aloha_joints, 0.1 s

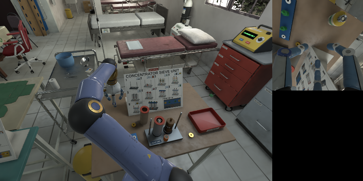R joints 124 -55 109 84 53 78 -14, 561 143 178, 0 1 -100, 100 -9 0, 59, tips 0 -37 146, 32 19 147, -32 19 147. Torso joints 581. Base. Camera 20 133 760, 71 -16 -69, -23 -97 0
[2.165, -0.965, 1.895, 1.471, 0.928, 1.367, -0.238, 0.42, 0.000, -0.037, 0.146, 0.032, 0.019, 0.147, -0.032, 0.019, 0.147, 0.581, 0.000, 0.000, 0.000]

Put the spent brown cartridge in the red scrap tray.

[2.180, -0.914, 1.861, 1.593, 0.893, 1.331, -0.358, 0.42, 0.000, -0.038, 0.146, 0.032, 0.019, 0.147, -0.033, 0.018, 0.146, 0.581, 0.000, 0.000, 0.000]
